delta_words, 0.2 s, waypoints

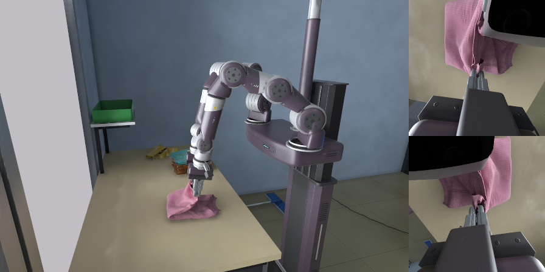R -45 529 1028, -11 99 -8, -98 -13 -16, 7. L -31 530 907, -15 99 2, 98 14 16, 5. Base. Camera 639, 0 30 95, 100 0 0

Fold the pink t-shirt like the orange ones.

R right 19 down 15 away 2 tipnear 2 tipleft 3 open 1 L right 20 down 15 away 2 tipleft 3 close 1 B500500500
